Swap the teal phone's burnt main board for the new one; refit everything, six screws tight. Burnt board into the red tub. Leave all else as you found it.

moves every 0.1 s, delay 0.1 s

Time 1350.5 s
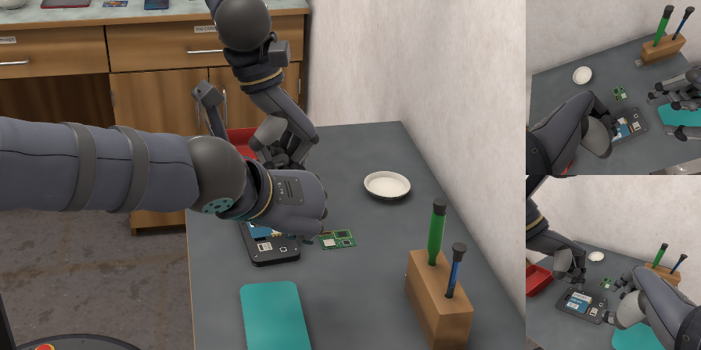C534 R508629420488584553597500523024t515520625i515574625m506543574r490540566l478539559e428557351 L507633442470587461411460479000t521456580i518453624m506457574r490460566l478461559e478570533

hold
hold
hold
hold
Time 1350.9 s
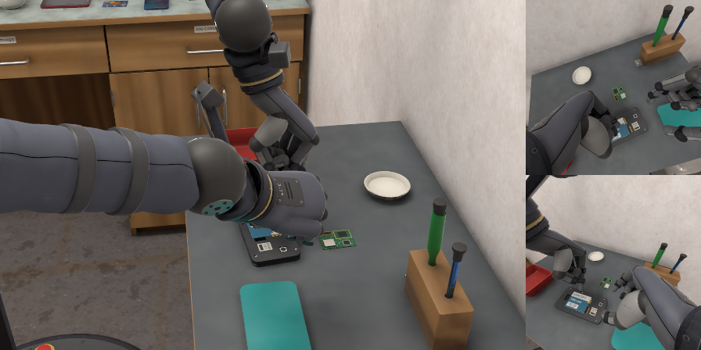C534 R508629420488584553597500523025t515519625i515574625m506543574r490540566l478540559e428557351 L507633442470587461411460479000t521456580i518453624m506457574r490460566l478461559e478570533

R500501500
hold
hold
hold
R511482498t500505499i500498500e506491497 L492493510502500497500
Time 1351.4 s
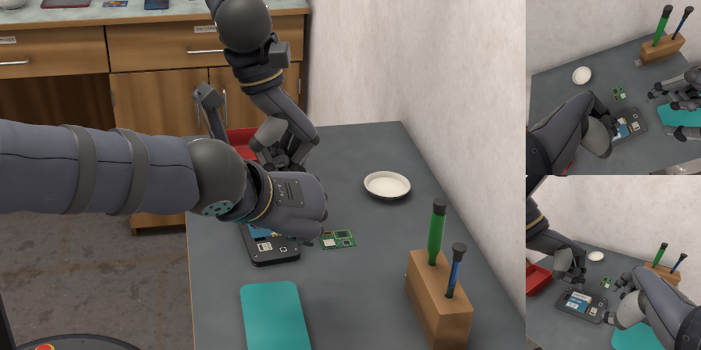C534 R508629420488584553597500523025t515519625i515574625m506543574r490540566l478540559e428558351 L507633442470587461411460479000t521456580i518453624m506457574r490460566l478461559e478570533

R522464495t501514497i501489498m500500498r500500498l501500499e511485496 L485487518505500493500
R528457493498500499500t500505500i500496500m500500501r500500499l501500500e514484497 L487490516507500489500
R530461493496500499500t501513498i502487498m500500498r500500498l501500498e516486500 L491496508508500486500
R534469491491500498500t499494501i499504501m500500501r500500501l500500501 L494499503509500485500
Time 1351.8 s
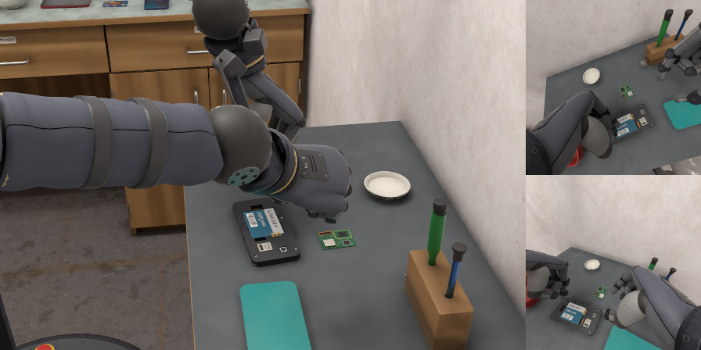C534 R517616418488585551597499523013t515528623i515568625m506543573r490540565l479540559e434551350 L503630448481593467407473476000t521456580i518453624m506457574r490460566l478461559e478569537

R538477490487500497500 L495499501510500485500
R538486491484500496500 L495500501510500485500
R536491493483500496500t500496501m500500501 L495500502509500485500
R534493494483500496500i500501500 L495501502509500485500
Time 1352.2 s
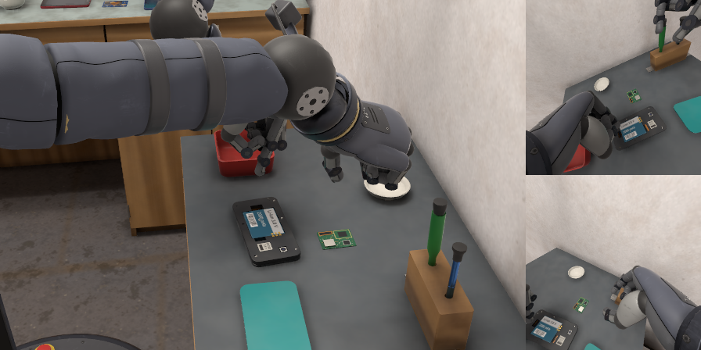C534 R531608413491593537597500523018t515524624i515571625m506543574r490540566l479539560e442549353 L502629449500598479404495474000t521456580i518453624m506457574r490460566l478461559e477570533

R533493493483500496500 L495501502509501485500
R533495492483500495500 L495502501509500485500e498502483
R532497493484500495500 L496502501509500485500e498502481
R524508495488501497500 L497502501510500484500e496503481
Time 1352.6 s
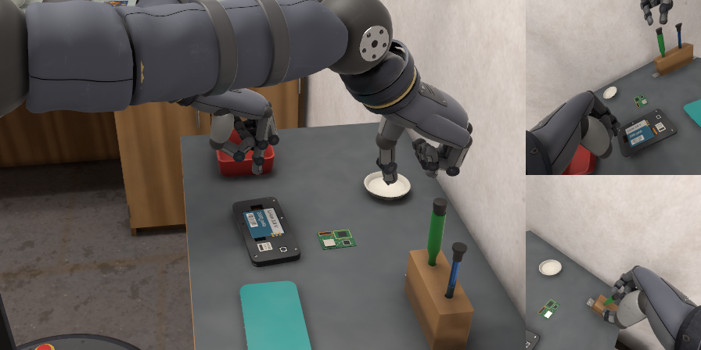C534 R546605409497599512597500523020t515522625i515571625m506543574r490540566l479539560e454547360 L500630450522597491405520475000t521456580i518454624m506457574r490460566l478461559e476571526

R514517497492501498500 L496502501510500485500
R505514499 L495502501509500485500e489509484
L495502501509500485500e485513487
L495503501509500485500e482515488
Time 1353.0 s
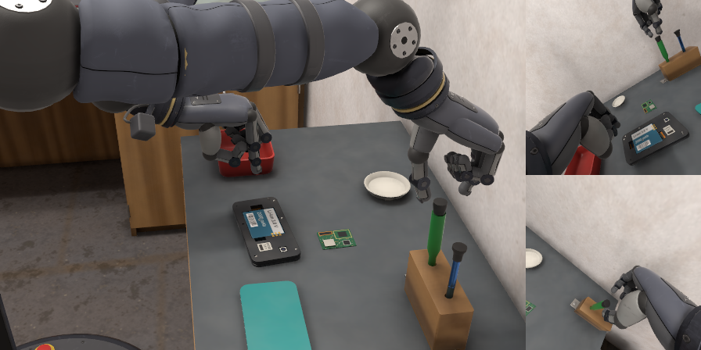C534 R553610407499600500597501523020t515522625i515571625m506543574r490540566l479539560e459549365 L500630451544590504413544480000t521456580i518453624m506457574r490460566l478461559e473574519

L496503501509500485500e481514489
L496503502509500485500e481514489
L497503502509500485500e481513490
L497503502509500484500e480513490
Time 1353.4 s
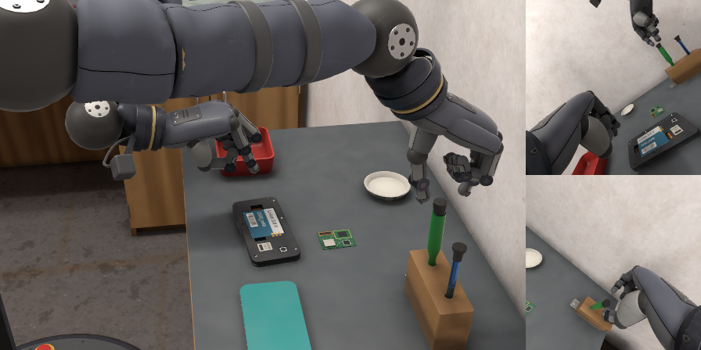C534 R553610407500600500597500523020t515522625i515571625m506543574r490540566l479539560e459549365 L499631452563576515425565487000t521456580i518454624m506457574r490460566l478461559e465580514

L496503501510500484500e479511490
L496503501509500486500e480510490
L497502501506501490500
hold
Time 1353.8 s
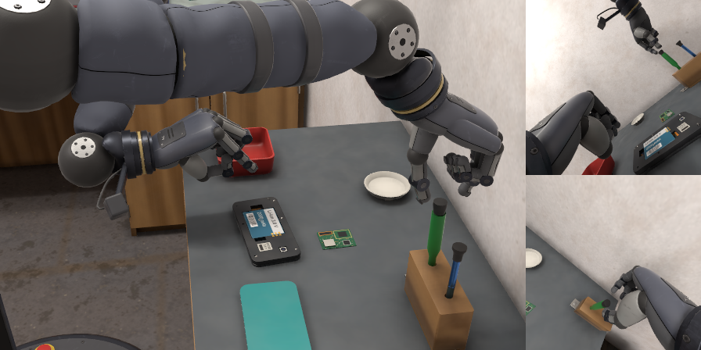C534 R553610407500600500597500523020t515522625i515571625m506543574r490540566l479539560e459549365 L498632453578557524442581497000t521456580i518454624m506457574r490460566l478461559e457585510

hold
hold
hold
hold
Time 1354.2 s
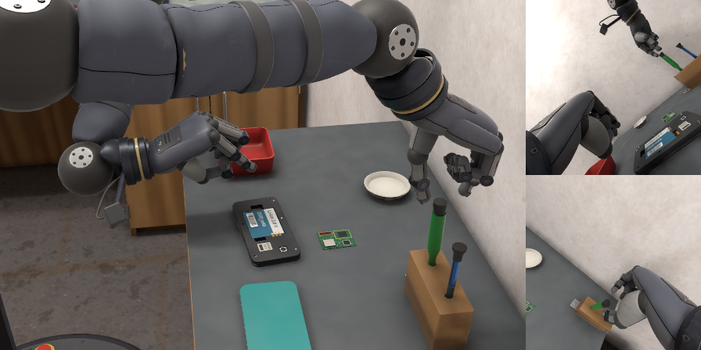C534 R553610407500600500597500523020t515522625i515571625m506543574r490540566l479539560e459549365 L498632453581554525445583499000t521456580i518454624m506457574r490460566l478461559e455585509

R500500499
hold
hold
hold
R498509500
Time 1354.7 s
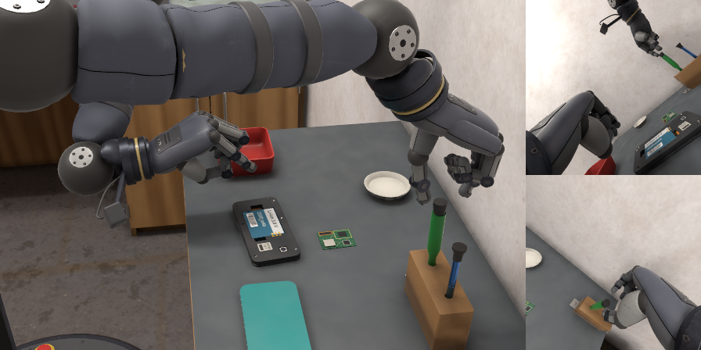C534 R553610406500600500597500522020t515522625i515571625m506543574r490540566l479539560e459549365 L498632453581554525445583499000t521456580i518454624m506457574r490460566l478461559e455585509

R497518500
R498520500
R500515501
R500508501
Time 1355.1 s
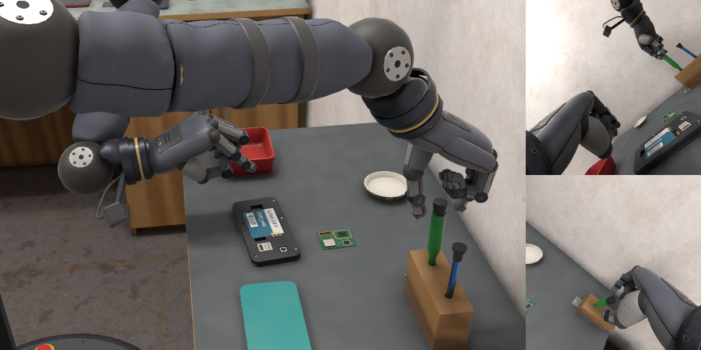C534 R553616406500600500597500522020t515522625i515571625m506543574r490540566l479539560e459552367 L498632453581554525445583499000t521456580i518454624m506457574r490460566l478461559e455585509

hold
hold
hold
Rt500506500i500496500
R500500499
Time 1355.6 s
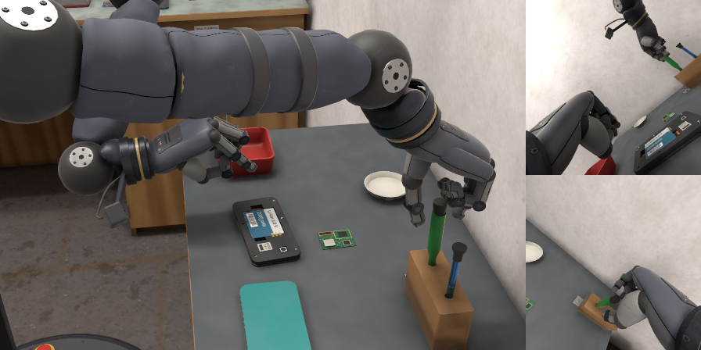C534 R553618406500600500597500523020t515522625i515571625m506543574r490540566l479539560e459552367 L498632453581554525445583499000t521456580i518454624m506457574r490460566l478461559e455585509

Rt500506500i500496500
Rt500505500i500495500
Rt500505500
Rt500505500i500495500
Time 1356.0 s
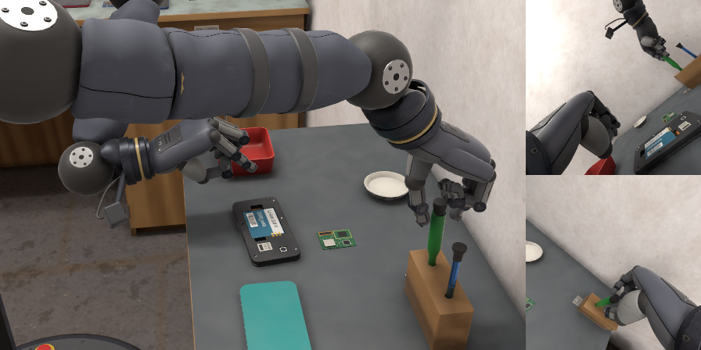C534 R553618406500600500597500523011t515529625i515567625m506543574r490540566l479539560e459552367 L498632453581554525445583499000t521456580i518454624m506457574r490460566l478461559e455585509

Rt500505500i500495500
Rt500505500i500495500
Rt500505500i501495500
Rt501504499i501496499
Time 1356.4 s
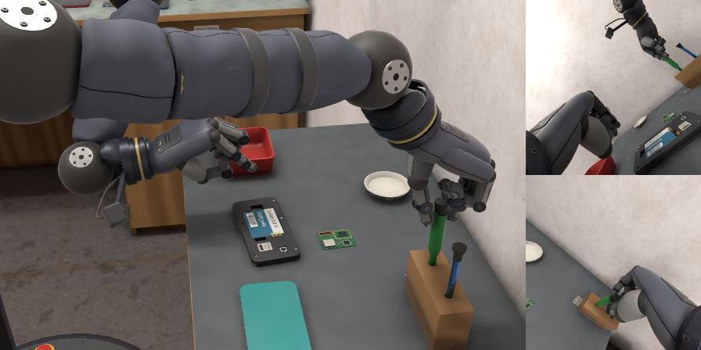C534 R553618406500600500597500523003t515534625i515562626m506543574r490540566l479539560e459552367 L498632453581554525445583499000t521456580i518454624m506457574r490460566l478461559e455585509

Rt501512496i502488496m500500497r500500498l500500498
Rt502519492i503482492r500500497
Rt502520492i503481492m500500497l501500497
Rt502521492i503480492m500500497r500500497
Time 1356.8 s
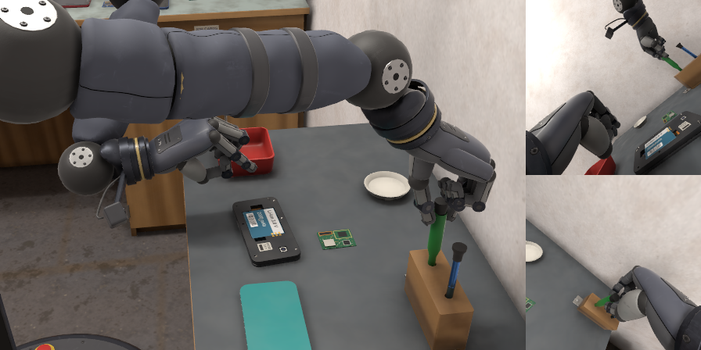C534 R553618406500600500597500523002t515535625i516560625m506544572r490540564l478540558e459552367 L498632453581554525445583499000t521456580i518454624m506457574r490460566l478461559e455585509

Rm500500497r500500497l501501498
Rm500500497l501500498
Rm500500497r500500497l500500498
hold
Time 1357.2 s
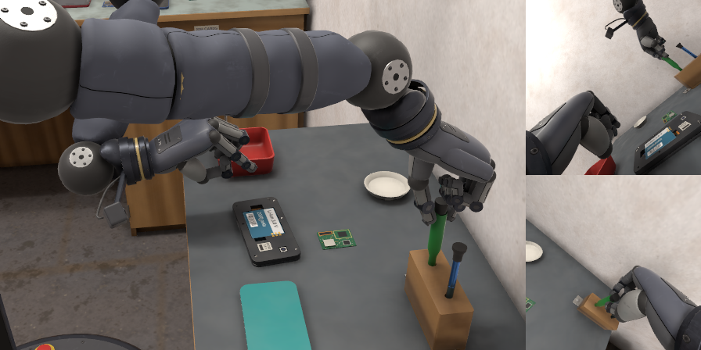C534 R553618406500600500597500523001t515536624i516560625m507544568r490540561l479540555e459552367 L498632453581554525445583499000t521456580i518454624m506457574r490460566l478461559e455585509

Rm500500497r500501497l500500498
hold
Rm500500497r500501498l500501498
hold
hold
Rm500501498r500501499l500501499
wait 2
R500492500r499501499
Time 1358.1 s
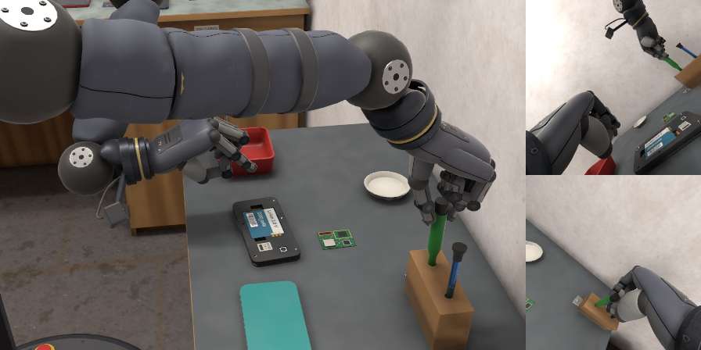C534 R553618406500600500597500523002t515536624i516560625m507545563r490542557l478541552e459552367 L498632453581554525445583499000t521456580i518454624m506457574r490460566l478461559e455585509

R500484501
R500479501e501488494
R499478501
R500473500
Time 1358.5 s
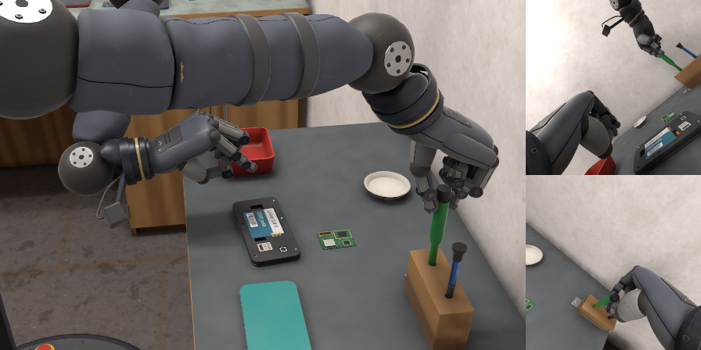C534 R553612406500600500597500523002t515536624i516560625m507545562r490542556l478542551e459549365 L498632453581554525445583499000t521456580i518454624m506457574r490460566l478461559e455585509

R498471500
R490474504
R479481508
R469490511
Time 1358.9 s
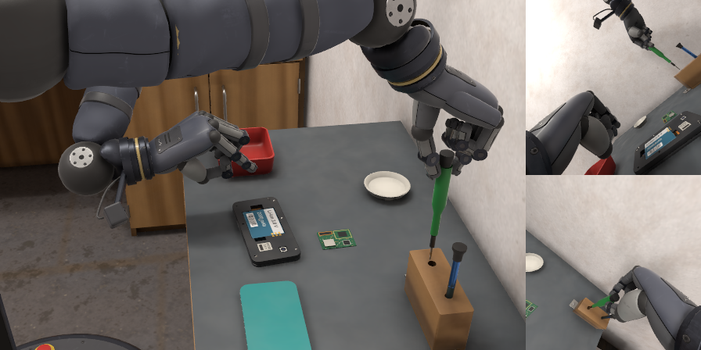C534 R551601407500600500597500522002t515536624i516560625m507545562r490542556l478542551e458545362 L498632453581554525445583499000t521456580i518454624m506457574r490460566l478461559e455585509

R462496513
R460499514
R460501514
R460504514500501501500e484500489
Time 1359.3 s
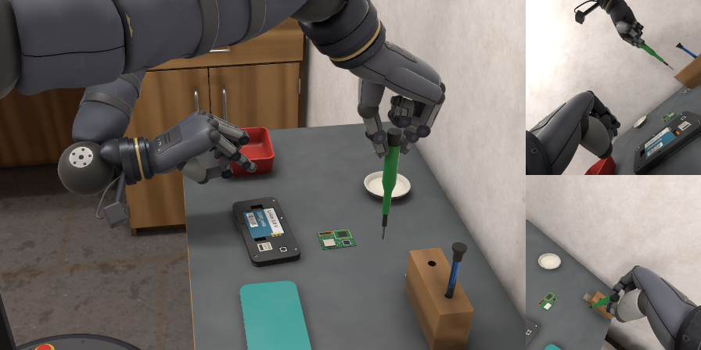C534 R534598413500600500597500522002t515536624i516560625m507545562r490542556l478542551e448545354 L498632453581554525445583499000t521456580i518454624m506457574r490460566l478461559e455585509

R461507514500503501500e486501491
R461510514501504501500
R462512513501505501500
R462513513500506501500
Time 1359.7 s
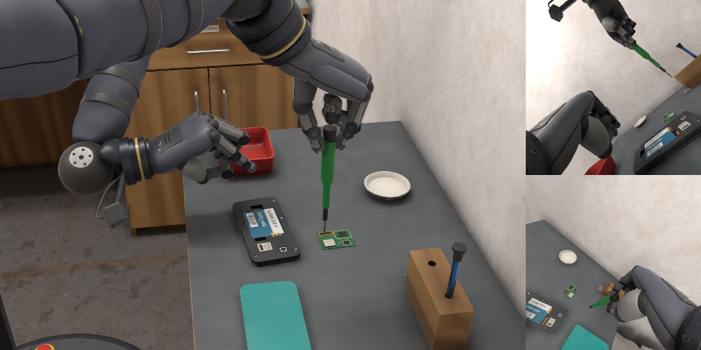C534 R519601419500600500598500519002t515536624i516560625m507545562r490542556l478542551e443546352 L498632453581554525445583499000t521456580i518454624m506457574r490460566l478461559e455585509

R463514513500506500500
R469516512500504500500
R477518509500503501500
R487518505
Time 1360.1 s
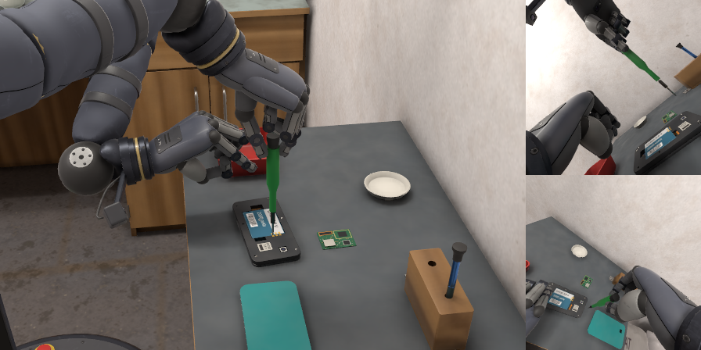C534 R503608425500600501599500510002t515536624i516560625m507545562r490542556l478542551e438552352 L498632453581554525445583499000t521456580i518454624m506457574r490460566l478461559e455585509

R495515502
R500509500
hold
hold
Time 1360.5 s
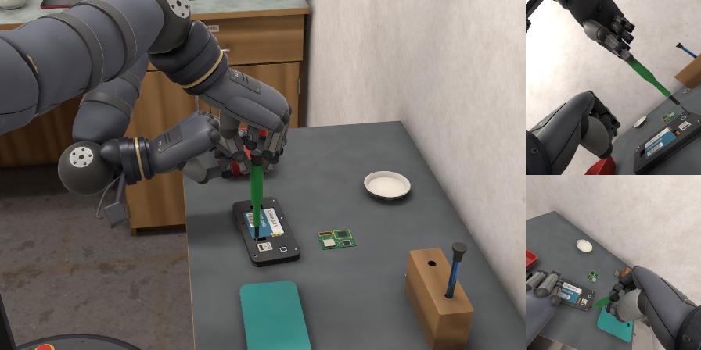C534 R501613425499600501600501509002t515536624i516560625m507545562r490542556l478542551e437554352 L498632453581554525445583499000t521456580i518454624m506457574r490460566l478461559e455585509

hold
R500502500
R500505500
R500506500
R499504500
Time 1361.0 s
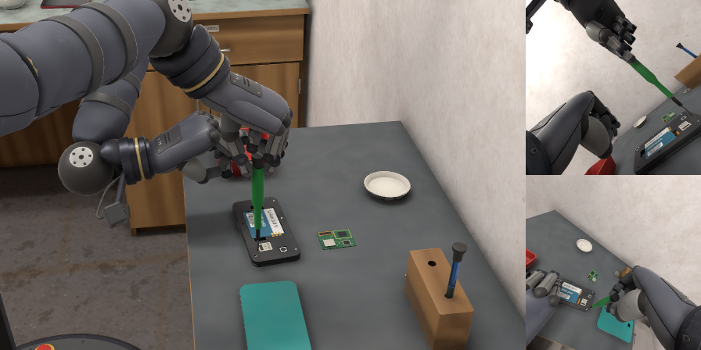C534 R501615425499600501600501509002t515536624i516560625m507545562r490542556l478542551e437555353 L498632453581554525445583499000t521456580i518454624m506457574r490460566l478461559e455585509

R499502500
hold
hold
R500501500
hold
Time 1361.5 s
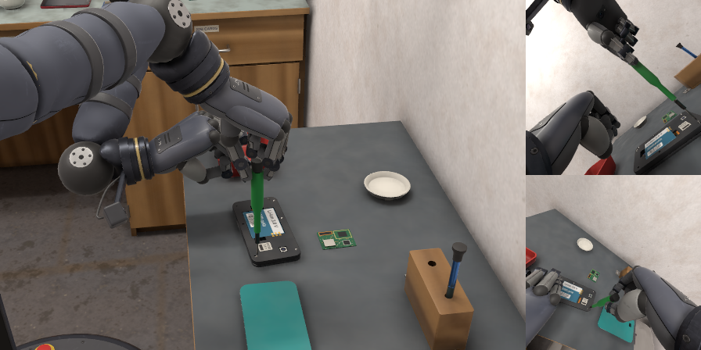C534 R501616425499600501600501509002t515536624i516560625m507545562r490542556l478542551e437555353 L498632453581554525445583499000t521456580i518454624m506457574r490460566l478461559e455585509

hold
hold
R499500500
hold
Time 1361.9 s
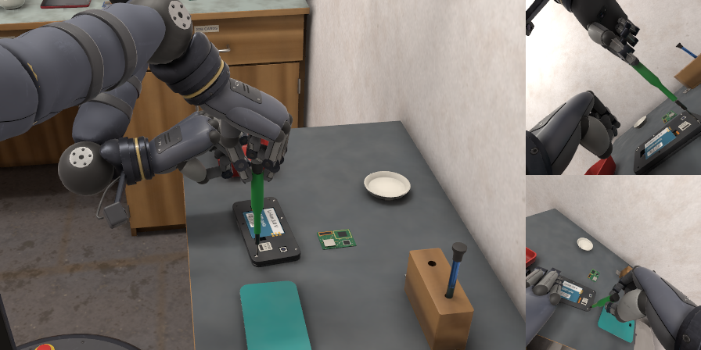C534 R501616425499600501600501509002t515536624i516560625m507545562r490542556l478542551e436555353 L498632453581554525445583499000t521456580i518454624m506457574r490460566l478461559e455585509

hold
hold
R499500501
R499499501
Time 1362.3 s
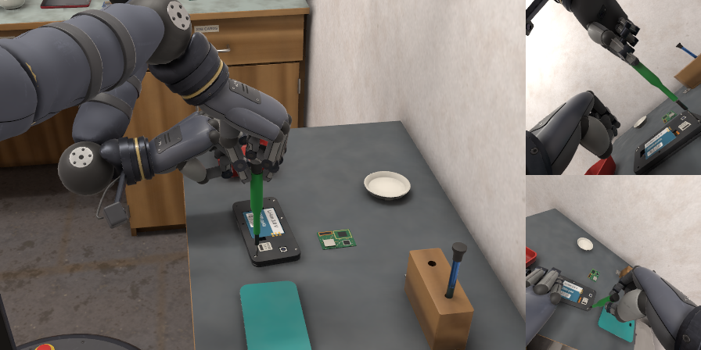C534 R501616425499600501600501509002t515536624i516560625m507545562r490542556l478542551e436555353 L498632453581554525445583499000t521456580i518454624m506457574r490460566l478461559e455585509

hold
R500499501
hold
hold
